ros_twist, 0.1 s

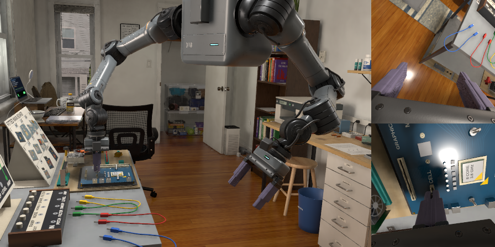R 317 -364 69, 3 6 -100, -92 39 0, 2. L 192 331 171, 53 -28 -80, -8 -96 28, 94. Camera 858 932 517, -60 -78 -18, -80 60 3

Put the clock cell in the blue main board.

right_twist: {linear: {x: 0.000, y: 0.000, z: -0.026}, angular: {x: 0.00, y: 0.00, z: -0.04}}
right_gripper: {position: 0.000}
left_twist: {linear: {x: 0.000, y: 0.000, z: 0.000}, angular: {x: 0.00, y: 0.00, z: 0.00}}
left_gripper: {position: 0.094}
